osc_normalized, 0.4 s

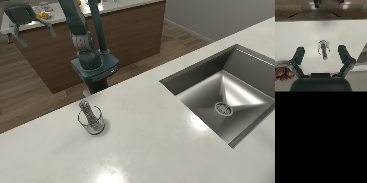R 345 -223 1209, -3 7 -100, 10 99 7, 70. Base. Camera 837 -242 1399, -52 42 -74, 65 76 -2

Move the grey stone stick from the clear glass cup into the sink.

[0.170, -0.084, -0.149, 0.322, 0.183, -0.473, -1.00, 0.000, 0.000, 0.000]
